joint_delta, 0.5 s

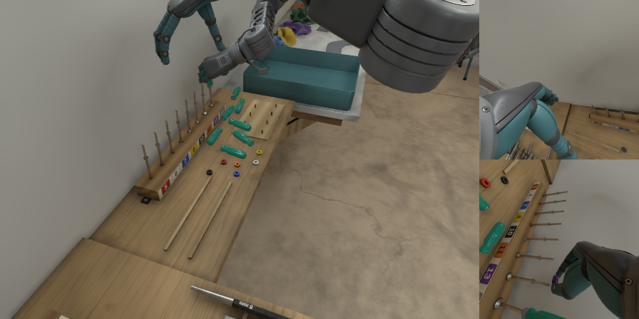R joints 2 63 -43 138 -17 -88 30, 396 -333 187, 22 -72 -65, 96 29 0, 6, tips 15 32 124, 16 62 125, 7 44 67, -10 41 60. L joints 91 23 -78 108 58 -96 79, 515 -7 422, 0 0 -100, -100 0 0, 96, tips 15 12 123, 21 -106 124, 4 -106 125, -13 -107 122. Torso joints 618. Base. Camera 669 602 667, -30 -70 -65, -92 39 0

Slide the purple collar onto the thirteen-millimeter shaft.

R504527504482515516529494t501504499i501495499m500500500r500500501 L501499501499501499499500 T499 B500500500
